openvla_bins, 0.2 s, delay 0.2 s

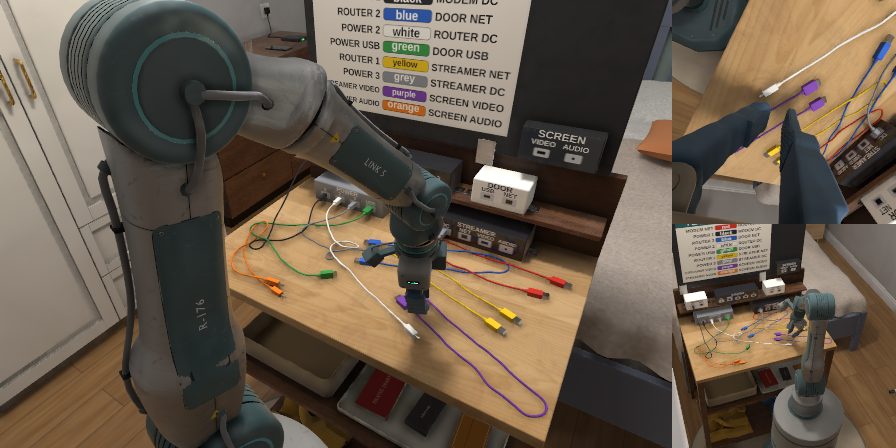R 148 125 787, 17 66 73, 22 -75 63, 19. Base. Camera 645, -5 -83 -56

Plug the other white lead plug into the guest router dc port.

123 137 134 133 167 151 53 128 128 128
